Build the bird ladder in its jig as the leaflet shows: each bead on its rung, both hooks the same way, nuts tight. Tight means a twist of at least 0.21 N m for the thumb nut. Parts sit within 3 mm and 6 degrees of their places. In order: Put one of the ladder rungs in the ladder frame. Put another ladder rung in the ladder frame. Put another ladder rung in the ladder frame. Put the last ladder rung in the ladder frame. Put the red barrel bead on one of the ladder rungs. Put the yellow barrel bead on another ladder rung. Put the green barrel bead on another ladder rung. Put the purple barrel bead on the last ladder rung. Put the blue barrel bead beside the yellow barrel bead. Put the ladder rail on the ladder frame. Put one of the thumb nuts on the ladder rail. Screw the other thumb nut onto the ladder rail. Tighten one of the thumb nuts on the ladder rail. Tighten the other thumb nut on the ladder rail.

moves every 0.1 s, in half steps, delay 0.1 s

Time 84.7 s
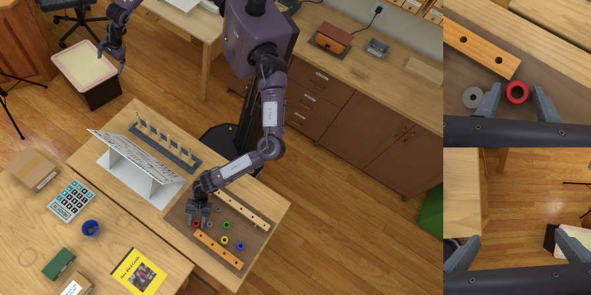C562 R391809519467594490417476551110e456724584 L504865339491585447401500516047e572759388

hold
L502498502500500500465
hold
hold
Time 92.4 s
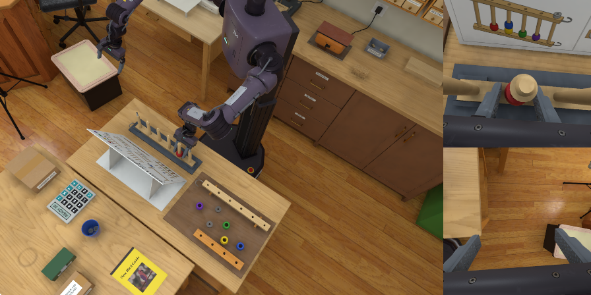C562 R390810520467594490417476551110e456724584 L480860427470585457418500557045e520749404

L521446527
L531430535
L539424533502500498500e492476502
L549428522504498496500e486452500
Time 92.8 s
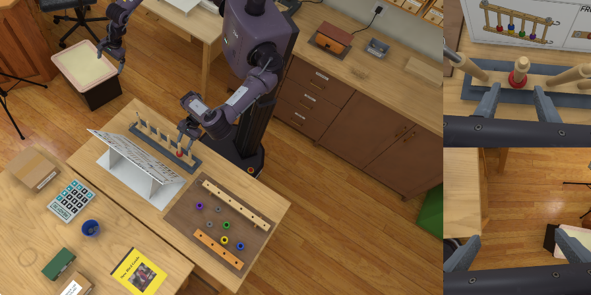C562 R390810520467594490417476551110e456724584 L486847434470585458418500558048e520746403

L568452488508498492500e525448463
L584480455512500490500e589466425
L584498431514498490500e631474412
L573502416510496492500e645476425
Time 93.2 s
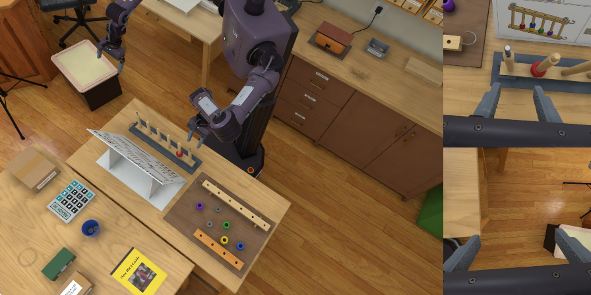C562 R390810520467594490417477551110e456724584 L500840429475590464418500557048e528738395

L555504412504496498500e654488445
L541504407500496502500e663500466
L535504401498496502500e655498485
L534504397496496502500e634496503
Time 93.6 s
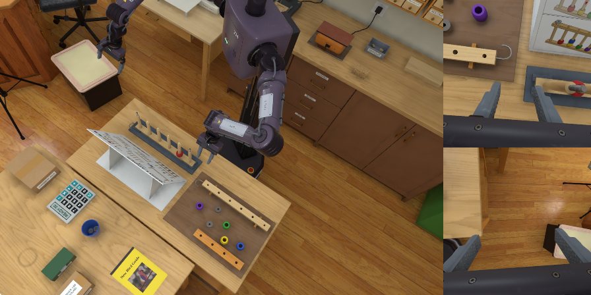C562 R391809519467594490417476551110e456724584 L511842408477591465416500554048e563736382

L532504397496496502500e608492510
L532506397496496502500
L532504397496496504500
L532504399496494504500
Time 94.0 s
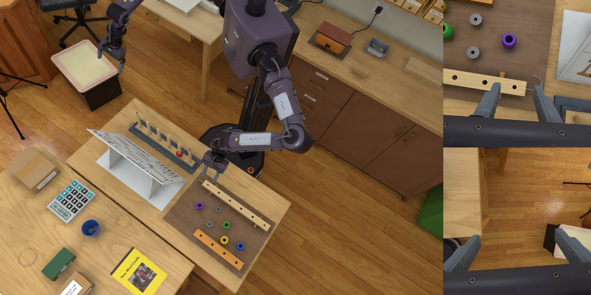C562 R391809519467594490417476551110e456724584 L518843385478590462414500551048e588734383

L532504399496494502500
L532504399496496502500
L531504401496496502500
L531504401496494502500
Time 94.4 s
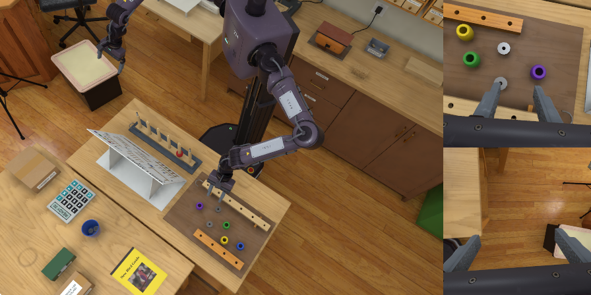C562 R391809519467594490417476551110e456724584 L525844359478588458412500547048e600732387

L532504399494494504500
L531504401494496504500
L531504401496496502500
L531504403496494502500
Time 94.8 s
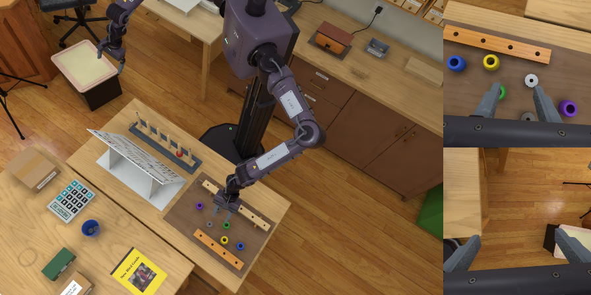C562 R391809519467594490417476551110e456724584 L531846339478586455410500544048e600732387

L527508419496494502500
L520514437
L515520461498498500500
L509522482
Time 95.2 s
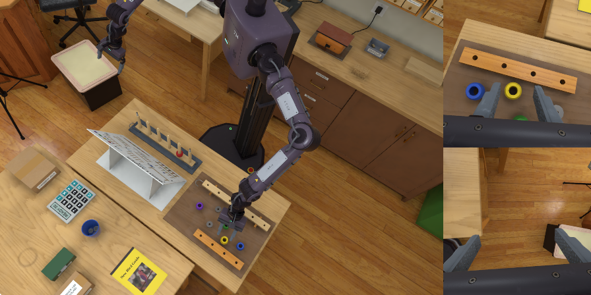C562 R391809519467594490417476551110e456724584 L536850321478585453409500541048e594734385

L502514496
L502502502
hold
hold
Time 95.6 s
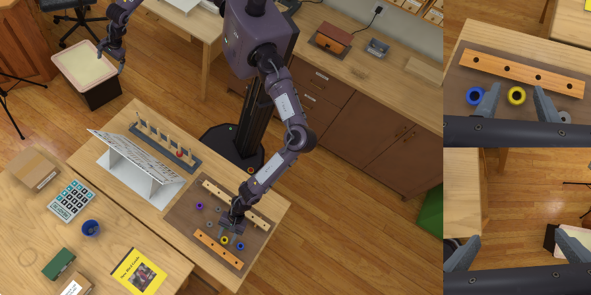C562 R390809519467594490417476551110e456724584 L537852321478585452409500541048e592735384

hold
hold
L500498504
hold
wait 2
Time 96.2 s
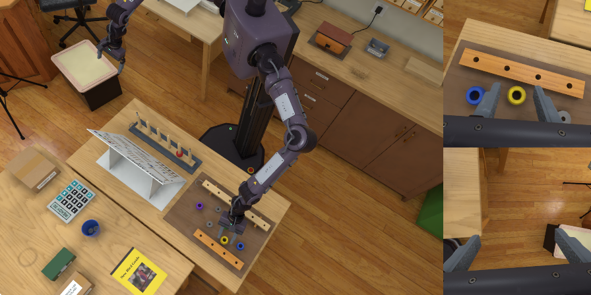C562 R391809519467594490417476551110e456724584 L537852321478585452409500541048e592735384

L500504504
L500514504
L502526504
L502536504
L500542504
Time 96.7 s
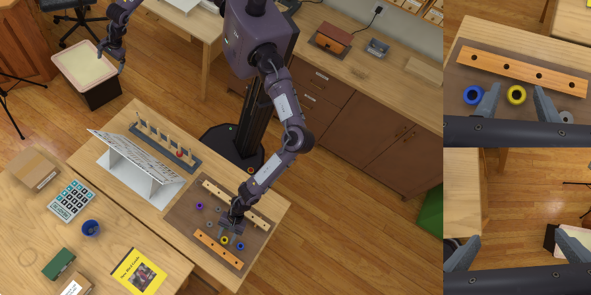C562 R391809519467594490417476551110e456724584 L537855321479585452409500541048e589736384

L500540504
L500530504
L502518504
L502506504
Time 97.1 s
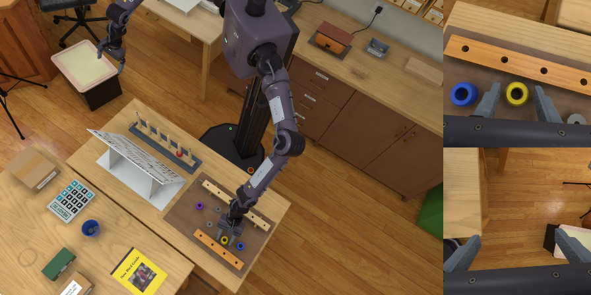C562 R390809519467594490417476551110e456724584 L536865321478585452409500541048e582741383

hold
hold
L502498502498500500460
L502498502498500500460
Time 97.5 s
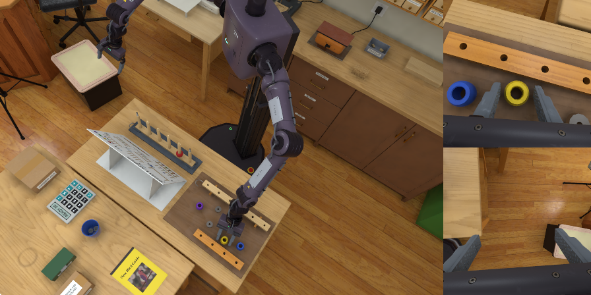C562 R391809519467594490417476551110e456724584 L536865321478585452409500541048e582742383

L502498502500500500460
hold
hold
L500496502500500500464
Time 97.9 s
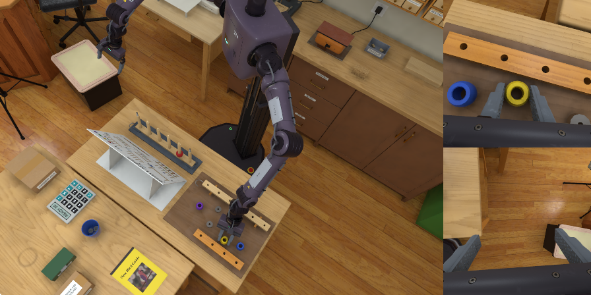C562 R391809519467594490417476551110e456724584 L536865321478585452409500541034e582742383

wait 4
L502498504
hold
hold
hold
L502480502
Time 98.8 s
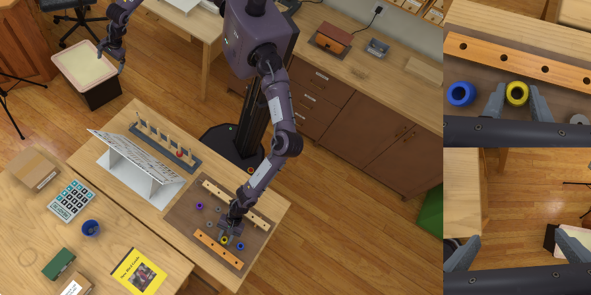C562 R391809519467594490417476551110e456724584 L536865322478585452409500541034e582742383

L500460506
L493440522
L486430546502502500500
L476438571504504498500
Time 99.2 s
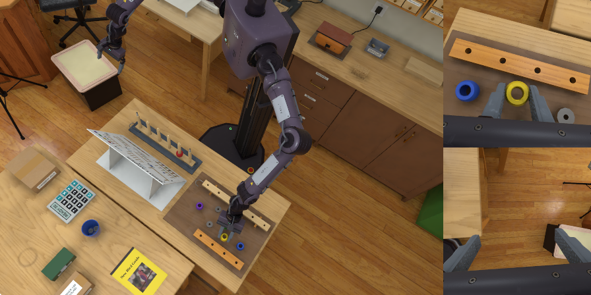C562 R391809519467594490417476551110e456724584 L535856324478585452409500541034e588737384

L467454593504506498500
L462462601504506498500
L462466601506506496500
L462466601506506496500
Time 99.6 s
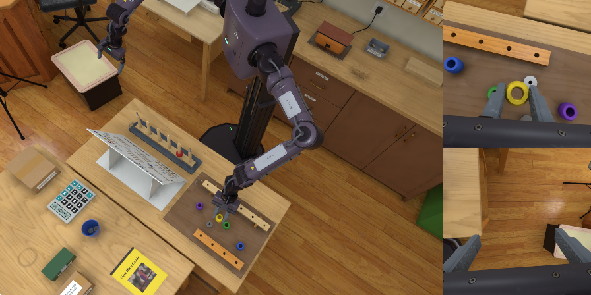C562 R391809519467594490417476551110e456724584 L528846344478587456411500545034e598732386

L464464601506504498500
L464464601506504498500
L464464603504506498500
L464464603504506496500
